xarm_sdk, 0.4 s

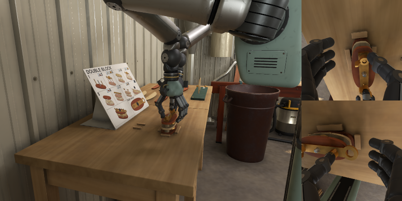R 428 -70 78, -8 34 -94, 23 -91 -34, 59, tips 0 -39 145, 23 37 147, 0 38 147, -23 38 147. L 368 73 88, -2 -1 -100, 100 6 -2, 57, tips 0 37 145, 23 -38 146, 0 -38 146, -23 -37 146. Base. Camera -8 820 361, 52 -82 -24, -85 -53 0
right.set_servo_cartesian([427.9, -70.2, 78.4, -159.9, -0.4, 13.9])
right.set_gripper_position(399)
right.move_thumb(0.0, -39.0, 144.8)
right.move_index(23.0, 37.5, 146.7)
right.move_middle(0.0, 37.9, 146.7)
right.move_ring(-23.0, 37.8, 146.6)
left.set_servo_cartesian([368.5, 72.7, 88.0, -179.1, 0.5, 93.3])
left.set_gripper_position(382)
left.move_thumb(0.0, 36.7, 144.6)
left.move_index(23.0, -37.8, 146.3)
left.move_middle(0.0, -37.6, 146.4)
left.move_ring(-23.0, -37.4, 146.3)
base.move(0.0, 0.0, 0.0)

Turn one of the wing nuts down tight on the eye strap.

right.set_servo_cartesian([427.8, -74.0, 69.8, -161.7, -0.1, 13.8])
right.set_gripper_position(301)
right.move_thumb(0.0, -29.0, 144.1)
right.move_index(23.0, 37.8, 146.7)
right.move_middle(0.0, 38.2, 146.8)
right.move_ring(-23.0, 38.3, 146.5)
left.set_servo_cartesian([352.3, 38.8, 86.4, -179.1, 0.3, 93.3])
left.set_gripper_position(411)
left.move_thumb(0.0, 40.7, 144.6)
left.move_index(23.0, -38.1, 146.3)
left.move_middle(0.0, -37.9, 146.4)
left.move_ring(-23.0, -38.0, 146.1)
base.move(-0.1, 0.0, 0.0)
